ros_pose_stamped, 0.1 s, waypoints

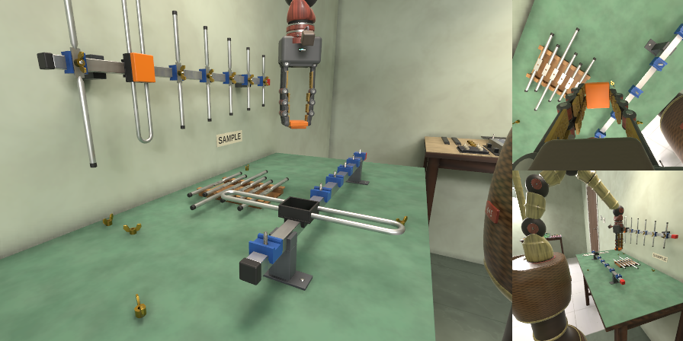R 615 -6 199, 1 -1 -100, -87 -49 0, 43. Base. Camera 427 668 246, 39 -88 -26, -92 -40 0
pose: {position: {x: 0.6149, y: -0.0063, z: 0.1989}, orientation: {x: 0.864, y: -0.504, z: 0.006, w: 0.001}}
gripper: {position: 0.0426}
base: {forward: 0.0000, left: 0.0000, turn_left: 0.000}

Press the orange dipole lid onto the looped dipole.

pose: {position: {x: 0.5785, y: 0.1141, z: 0.1954}, orientation: {x: 0.946, y: -0.324, z: 0.002, w: 0.001}}
gripper: {position: 0.0342}
base: {forward: 0.0006, left: 0.0008, turn_left: 0.000}
